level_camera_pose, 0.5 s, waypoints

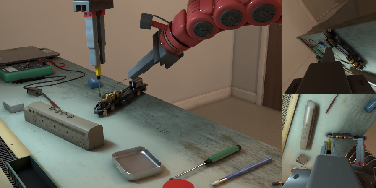R -93 164 714, 0 100 0, 49 0 87, 10. L -23 231 835, -62 62 48, 1 61 -79, 0. Camera 1140, -1 32 95, 100 3 0
R477541429500600500549500587010 L494558459438562548501561421000

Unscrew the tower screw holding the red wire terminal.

R476542428500600500549500587001 L494558459438563547502561421000
